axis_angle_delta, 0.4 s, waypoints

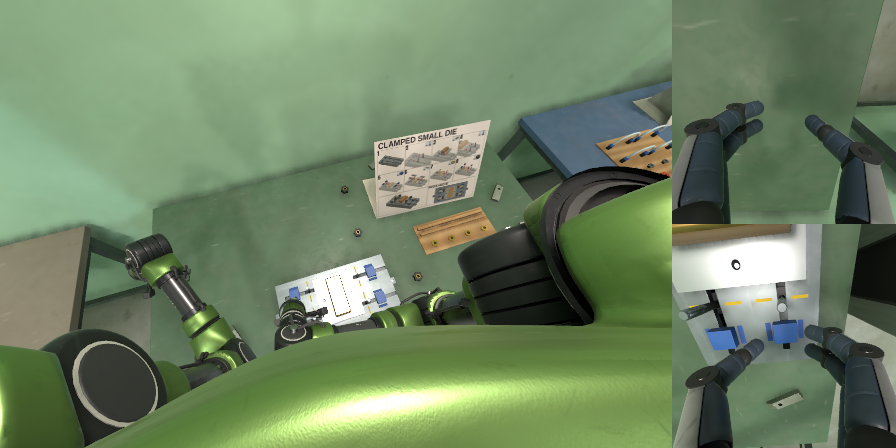R 164 73 95, -2 -1 -100, -100 -5 2, 44, tips 0 -31 145, 12 30 146, -12 30 147. L 400 448 69, -1 0 -100, 8 100 0, 46, tips 0 32 145, 12 -30 147, -12 -31 147. Base. Camera 92 -13 856, 42 -11 -90, -25 -97 0

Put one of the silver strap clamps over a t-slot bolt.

right position: 6.4 -10.8 5.8; rotation: 0.01 -0.04 -1.00 15.0; gripper: 4.5; thumb: 0.0 0.0 0.0; index: 0.0 0.0 0.0; middle: 0.0 0.0 0.0
left position: -9.1 -11.3 0.9; rotation: 0.01 -0.03 1.00 8.1; gripper: 4.6; thumb: 0.0 0.0 0.0; index: 0.0 0.1 0.0; middle: 0.0 0.0 0.0
base: 0.0 0.0 0.0
